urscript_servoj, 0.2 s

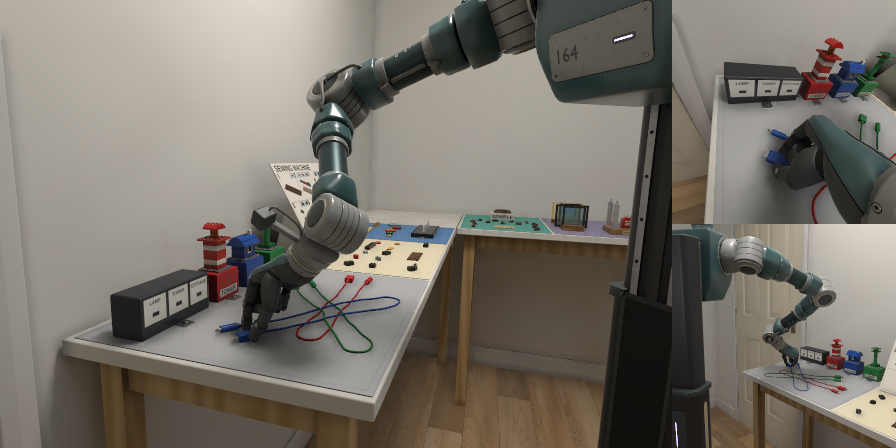R joints 65 44 -119 105 -160 82 -9, 477 -222 15, 36 11 -93, 31 -95 1, 5, tips 16 32 124, 16 60 125, 7 44 68, -10 40 60, -21 39 55. Torso joints 828. Base. Camera 524 428 281, -27 -95 -15, -96 27 1
servoj([1.1407, 0.7631, -2.0764, 1.8248, -2.7964, 1.4346, -0.1580])
rq_move(242)
set_thumb([0.016, 0.032, 0.124])
set_index([0.016, 0.060, 0.125])
set_middle([0.007, 0.044, 0.068])
set_ring([-0.010, 0.040, 0.060])
set_little([-0.021, 0.039, 0.055])
set_torso([0.828])
set_base([0.000, 0.000, 0.0000])

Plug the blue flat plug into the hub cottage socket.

servoj([1.1447, 0.7667, -2.0759, 1.8325, -2.7949, 1.4390, -0.1604])
rq_move(255)
set_thumb([0.016, 0.039, 0.123])
set_index([0.017, 0.054, 0.123])
set_middle([0.007, 0.044, 0.065])
set_ring([-0.010, 0.041, 0.057])
set_little([-0.021, 0.039, 0.053])
